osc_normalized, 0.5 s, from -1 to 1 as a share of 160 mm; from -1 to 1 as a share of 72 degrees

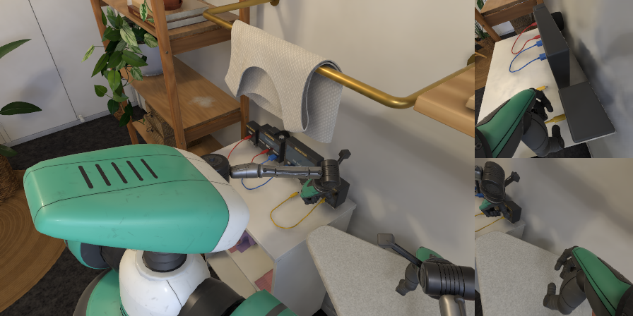R 432 -343 203, 0 15 -99, 100 0 0, 15, tips 17 25 106, 17 68 108, 7 43 74, -10 40 66, -21 39 59. L 653 -36 47, 27 -33 -90, -9 -94 32, 16, tips 17 -25 106, 17 -69 108, 6 -44 74, -10 -41 66, -22 -39 59. Base. Camera -75 -315 868, 56 51 -65, 66 -75 -2

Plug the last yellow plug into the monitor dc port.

[0.000, 0.000, 0.000, 0.000, 0.000, 0.000, 0.69, 0.000, 0.000, 0.000, 0.000, 0.000, 0.000, 0.000, 0.000, 0.000, 0.000, 0.000, 0.000, 0.000, 0.000, 0.000, -0.107, 0.463, -0.014, 0.176, -0.092, -0.059, 0.67, 0.000, 0.000, 0.000, 0.000, 0.000, 0.000, 0.000, 0.000, 0.000, 0.000, 0.000, 0.000, 0.000, 0.000, 0.000, 0.000, 0.000, 0.000]
